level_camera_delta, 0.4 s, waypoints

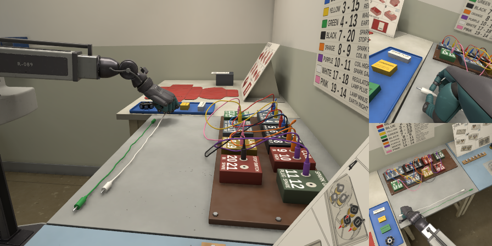R -70 291 1051, 11 93 35, 96 0 -29, 0, tips 18 37 104, 20 58 104, 7 33 75, -8 29 68, -17 31 59. Base. Camera 314, -1 30 95, 100 2 0

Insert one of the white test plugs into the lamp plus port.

R508493487494497499500t500502498i500496498m500500500r500501498l501500500
